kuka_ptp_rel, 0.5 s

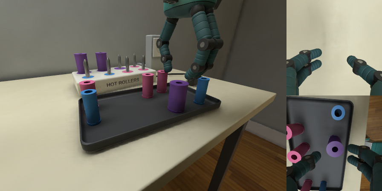R joints 96 93 -59 142 102 -87 -107, 338 -244 896, -1 -1 -100, -100 0 1, 48, tips 0 -33 145, 12 32 147, -12 32 147. L joints 91 81 -43 115 -79 103 57, 454 269 950, 0 -2 -100, 100 0 0, 46, tips 0 32 146, 12 -31 147, -12 -31 147. Torso joints 386. Base. Head -33 24. Camera 173 -50 945, 77 -50 -41, -55 -84 0

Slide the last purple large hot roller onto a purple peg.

R: PTP_REL {A1 -1.06, A2 -0.36, A3 -0.54, A4 0.31, A5 -1.49, A6 0.72, A7 0.33}
R: GRIP(47.7)
L: PTP_REL {A1 0.01, A2 -0.04, A3 -0.02, A4 -0.06, A5 -0.03, A6 0.01, A7 -0.02}
L: GRIP(45.9)
